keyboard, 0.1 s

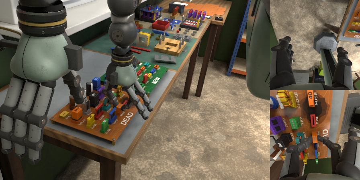R -13 442 653, 1 100 0, 92 -1 -38, 7, tips 0 -14 144, 23 93 137, 0 11 146, -23 93 137. L -111 255 326, 0 100 0, 36 0 93, 126, tips 0 76 145, 23 -74 147, 0 -74 147, -23 -74 147. Base. Camera 471, 4 51 86, 100 -8 0

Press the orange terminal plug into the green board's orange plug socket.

R> r3 x7 index 0 -2 1
